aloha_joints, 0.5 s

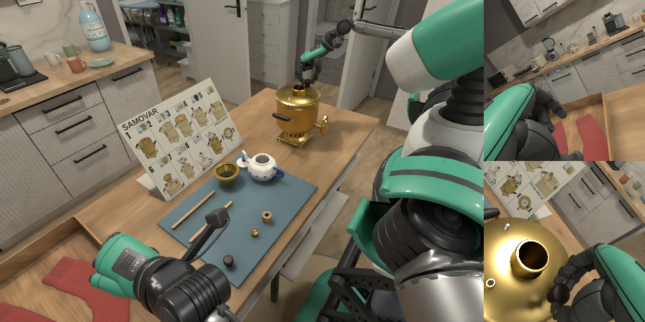R joints 130 86 -116 99 99 -62 -8, 500 -418 241, -1 0 -100, 94 35 -1, 19, tips 14 29 124, 24 63 126, 6 63 125, -10 41 58, -21 40 53. L joints 108 125 -93 132 71 -37 34, 412 455 280, 49 -10 -86, -85 -25 -46, 32, tips 16 -14 124, 15 -79 126, 6 -44 74, -10 -40 66, -21 -39 60. Torso joints 266. Base. Camera 95 520 699, 48 -59 -65, -80 -59 -6
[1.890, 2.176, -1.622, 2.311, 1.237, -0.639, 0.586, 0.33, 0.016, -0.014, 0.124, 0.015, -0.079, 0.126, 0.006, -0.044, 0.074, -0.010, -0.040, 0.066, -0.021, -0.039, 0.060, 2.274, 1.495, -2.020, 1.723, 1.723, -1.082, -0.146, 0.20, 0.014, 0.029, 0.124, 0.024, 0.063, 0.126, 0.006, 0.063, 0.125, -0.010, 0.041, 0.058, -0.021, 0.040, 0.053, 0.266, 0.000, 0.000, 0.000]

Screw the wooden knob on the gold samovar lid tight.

[1.890, 2.174, -1.621, 2.310, 1.237, -0.640, 0.586, 0.34, 0.016, -0.014, 0.124, 0.015, -0.079, 0.126, 0.006, -0.044, 0.074, -0.010, -0.040, 0.065, -0.021, -0.039, 0.059, 2.251, 1.355, -2.020, 1.916, 1.111, -1.459, 1.298, 0.05, 0.017, 0.042, 0.120, 0.023, 0.055, 0.123, 0.006, 0.058, 0.123, -0.010, 0.042, 0.056, -0.021, 0.041, 0.051, 0.265, 0.000, 0.000, 0.000]
